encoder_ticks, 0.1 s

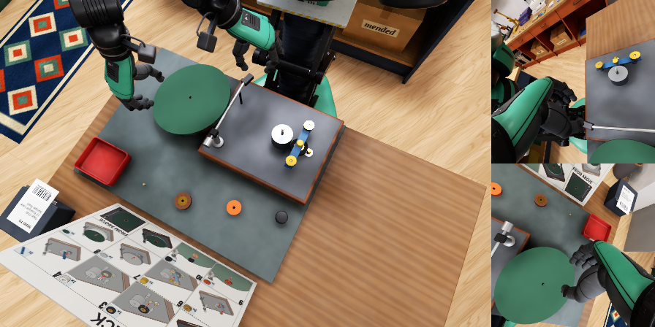R joints 102 50 -79 94 -95 99 -122, 514 -210 1027, -44 11 -89, 86 -23 -45, 47, tips 15 17 124, 21 77 125, 4 80 125, -12 81 122, -28 83 109. L joints 127 5 -104 91 -55 112 13, 377 -10 1038, 4 -6 -100, 38 -92 8, 38, tips 16 -23 123, 21 -74 125, 4 -79 125, -13 -80 122, -28 -82 110. Torso joints 231. Base. Camera 745 163 1588, -25 -18 -95, -40 92 -6
3206,2616,1152,3120,963,3174,659,47,15,17,124,21,77,125,4,80,125,-12,81,122,-28,83,109,3492,2101,866,3080,1425,3320,2195,38,16,-23,123,21,-74,125,4,-79,125,-13,-80,122,-28,-82,110,231,0,0,2048

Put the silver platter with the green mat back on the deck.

3201,2548,1146,2992,992,3202,629,50,15,14,124,21,80,125,4,80,125,-12,80,122,-28,82,109,3490,2097,885,3072,1489,3227,2381,50,15,-14,124,21,-79,125,4,-80,125,-13,-80,122,-27,-82,110,231,0,0,2048
